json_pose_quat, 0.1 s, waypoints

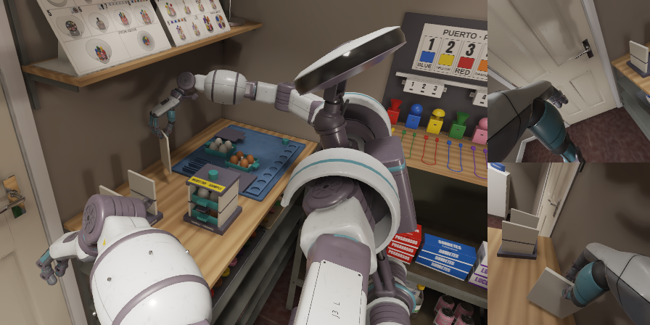R 822 -433 212, 0 11 -99, 72 69 7, 2, tips 21 46 153, 29 68 154, 5 69 154. L 547 417 304, 1 0 -100, -100 -1 -1, 119, tips 22 14 152, 30 -130 154, 6 -130 154. Base. Camera 99 837 931, 23 -83 -51, -95 -29 5
{"right": {"position": [0.822, -0.433, 0.212], "rotation": [0.023, -0.390, -0.919, -0.049], "gripper": 0.002, "thumb": [0.021, 0.046, 0.153], "index": [0.029, 0.068, 0.154], "middle": [0.005, 0.069, 0.154]}, "left": {"position": [0.547, 0.417, 0.304], "rotation": [0.004, -0.709, 0.705, -0.002], "gripper": 0.119, "thumb": [0.022, 0.014, 0.152], "index": [0.030, -0.130, 0.154], "middle": [0.006, -0.130, 0.154]}, "base": [0.000, 0.000, 0.000]}

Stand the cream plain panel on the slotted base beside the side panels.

{"right": {"position": [0.857, -0.347, 0.213], "rotation": [0.031, -0.525, -0.849, -0.048], "gripper": 0.000, "thumb": [0.024, 0.066, 0.146], "index": [0.029, 0.055, 0.148], "middle": [0.006, 0.063, 0.151]}, "left": {"position": [0.548, 0.417, 0.304], "rotation": [0.000, -0.707, 0.707, 0.000]}, "base": [0.000, -0.001, 0.000]}
